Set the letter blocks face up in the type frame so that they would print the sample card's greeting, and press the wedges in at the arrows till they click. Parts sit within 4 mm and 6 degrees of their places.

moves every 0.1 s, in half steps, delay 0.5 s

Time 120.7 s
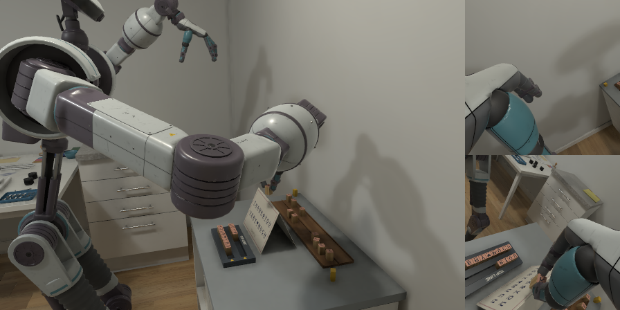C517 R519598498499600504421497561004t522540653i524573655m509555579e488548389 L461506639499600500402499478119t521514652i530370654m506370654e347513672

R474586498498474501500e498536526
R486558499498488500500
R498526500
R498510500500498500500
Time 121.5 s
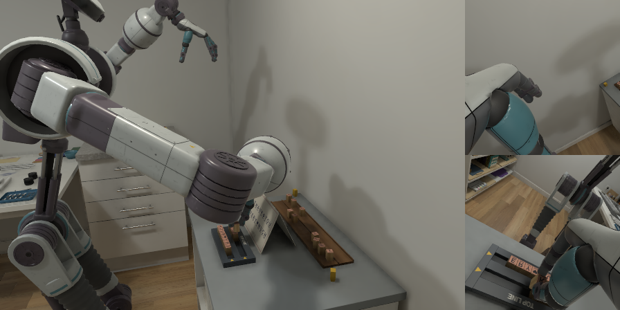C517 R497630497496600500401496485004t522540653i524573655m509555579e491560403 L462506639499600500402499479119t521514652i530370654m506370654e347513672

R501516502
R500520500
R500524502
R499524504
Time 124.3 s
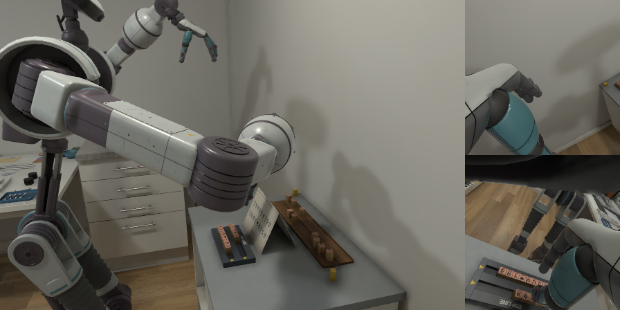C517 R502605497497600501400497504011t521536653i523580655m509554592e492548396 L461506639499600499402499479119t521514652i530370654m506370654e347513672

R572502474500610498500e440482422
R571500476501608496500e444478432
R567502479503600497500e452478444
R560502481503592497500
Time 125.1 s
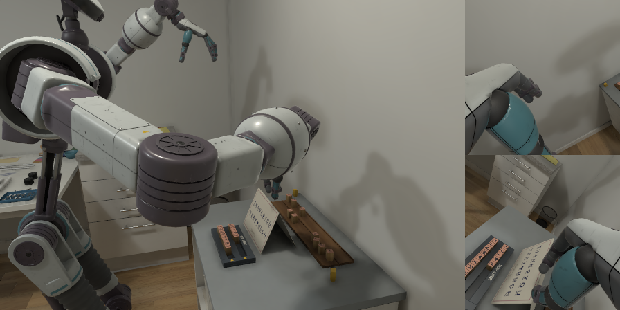C517 R529599488499600502492498600011t521536653i523580655m509554592e472541367 L461506639499600499402499479119t521514652i530370654m506370654e347513672

R556522482499584496500
R557536483499584496500
R555566484499582496500
R551598485497576497500
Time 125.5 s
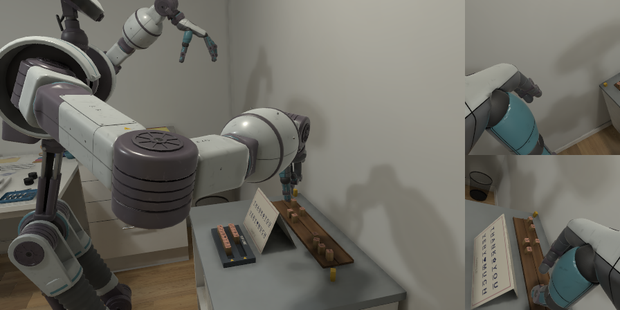C517 R541599484500600502550498587011t521536653i523580655m509554592e468542363 L461506639499600500402499479119t521514652i530370654m506370654e347513672

R540616489497562497500
R528612492497544495500e507560543
R516592493497524495500
R507562497499510498500
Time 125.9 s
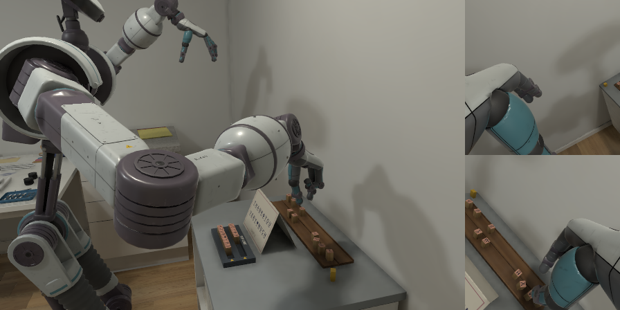C517 R552604481502600502590497544011t521536653i523580655m509554592e470552368 L461506639499600500402499479119t521514652i530370654m506370654e347513672

R500536498
hold
R500502500499502498500
hold
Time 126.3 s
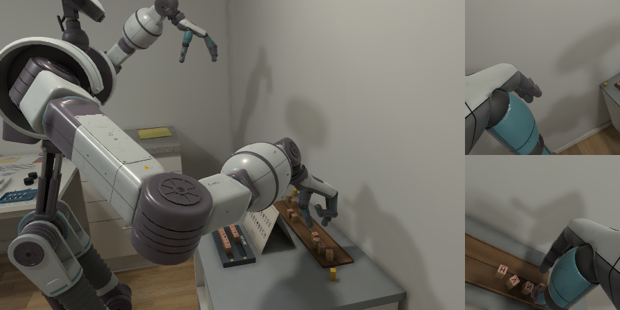C517 R560626478503600501600497506011t521536653i523580655m509554592e472564377 L462506639499600500402499479119t521514652i530370654m506370654e347513672

R500500500500500500500
hold
hold
R502502499
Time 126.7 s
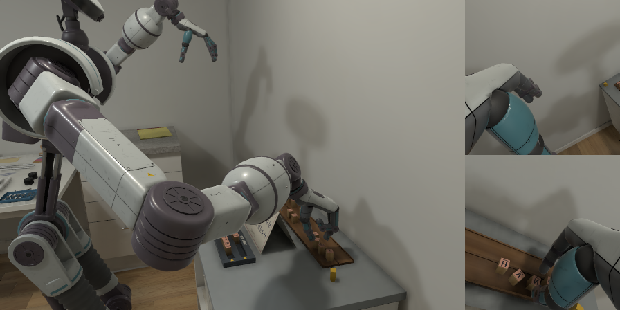C517 R560632478503600500600497504011t521536653i523580655m509554592e471566378 L461506639499600500402499479119t521514652i530370654m506370654e347513672

R506506499
R508512500
R509518498500498500500
R507524497
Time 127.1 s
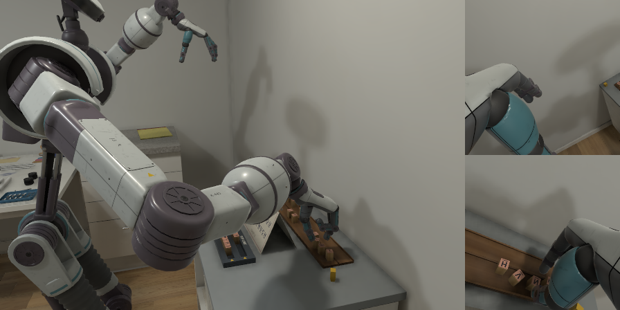C517 R560632478503600500600497504011t521536653i523580655m509554592e471566378 L461506639499600500402499479119t521514652i530370654m506370654e347513672

R502526499t500501501i500497500
R498522501t500504500i500494500
R498516500t500505500
R500508500t500506500i501494500
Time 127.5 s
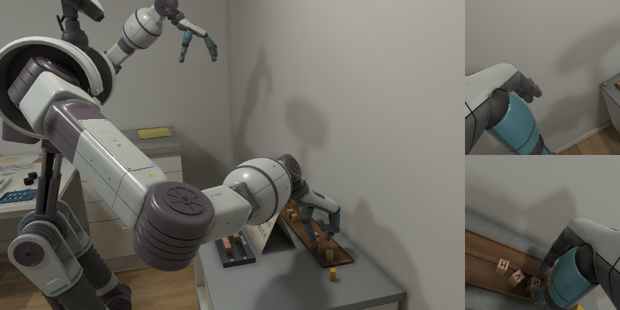C517 R562634478503600500600497504011t521536653i523580655m509554592e471567379 L461506639499600500402499479119t521514652i530370654m506370654e347513672

Ri501494500
Rt501502499i501495498
Rt501506498i501492497m500500497
R500496500t502511496i502489495m500499496
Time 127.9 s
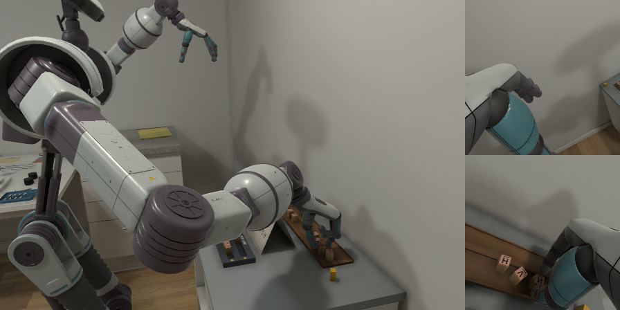C517 R562639478503600500600497505007t521538653i523577655m509554592e471569379 L461506639499600500402499479119t521514652i530370654m506370654e347513672

R502468500e507482496
R502434500t501512497i502489497m500500496e511468488
R501394496500498500500m500500496e511454480
R496374491500494500500m500500496e506446473
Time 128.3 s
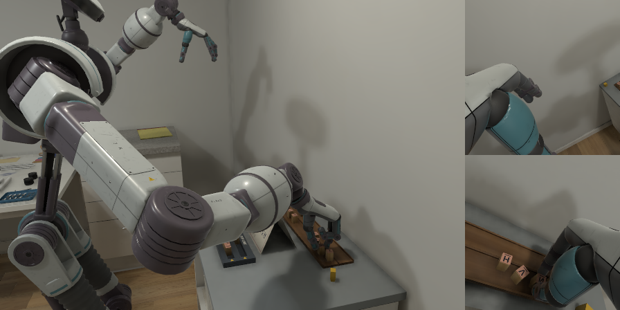C517 R562639478503600500600497505004t521539654i524574655m509554592e471569380 L461506639499600500402499479119t521514652i530370654m506370654e347513672

R491380484500482500500m500500496
R483412477500466502500
R471454473499446504500m500500496
R461484472501430502500
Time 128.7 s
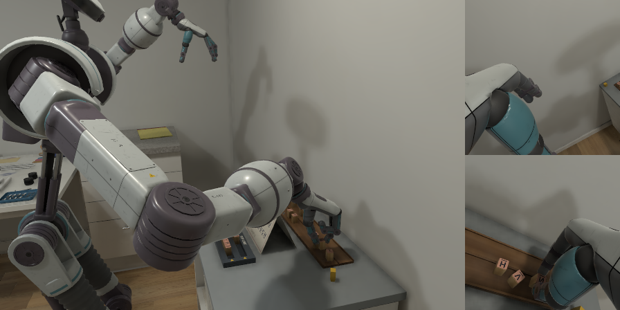C517 R562630478504600500600496505003t521540653i524573655m509554587e472564377 L462506639499600500402499479119t521514652i530370654m506370654e347513672

R456500475501424502500e460440441
R458502478501426502500m500501498e476424453
R459498480501428502500e485424466
R461500483503430503500e487450476
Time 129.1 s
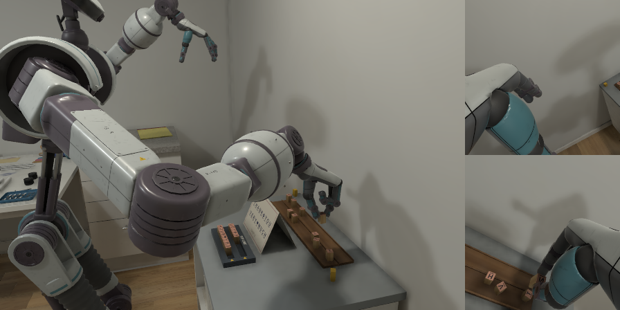C517 R560609474504600500597496522003t521540653i524573655m509554583e469552368 L461506639499600499402499479119t521514652i530370654m506370654e347513672

R462498487503432503500
R462500487503432503500
R457502490503428503500
R454500493501424502500e516502512
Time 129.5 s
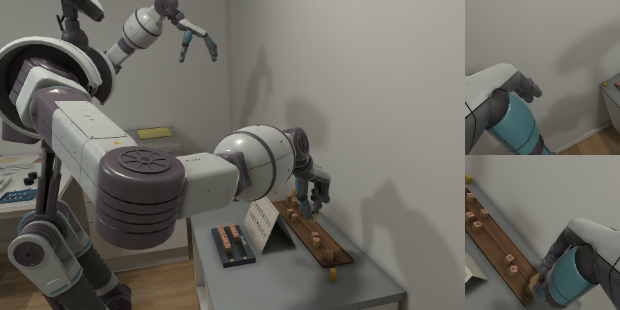C517 R551608469503600501573497568003t521540653i524573655m509554580e463539358 L461506639499600500402499478119t521514652i530370654m506370654e347513672

R448502502501418504500e528504523
R439500517499406504500t502512497m500501500e540514538
R427500532499394504500e555522554
R420502545499390504500e566524569
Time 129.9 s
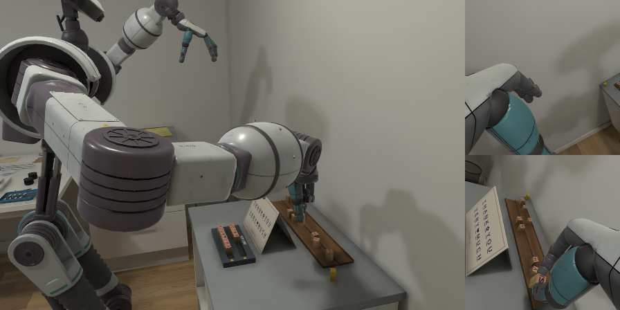C517 R542608467503600503532497595003t521540653i524573655m509555579e461537356 L461506639499600500402499479119t521514652i530370654m506370654e347513672

R420504551499390504500e572524580
R421504558499390504500e573522591
R420514559497392503500e574524597
R427538559497402503500e565532599
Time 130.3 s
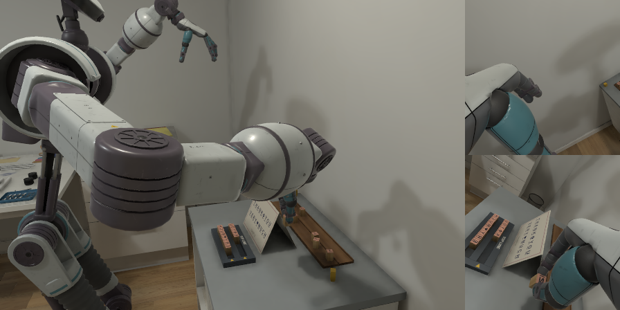C517 R530607468501600504470497595003t521540653i524573655m509555579e469539363 L461506639499600500402499478119t521514652i530370654m506370654e347512672

R434562554498416501500e552540594
R448578547498436501500e536542582
R460584538498454501500t503511497e525542569
R478572526498474501500
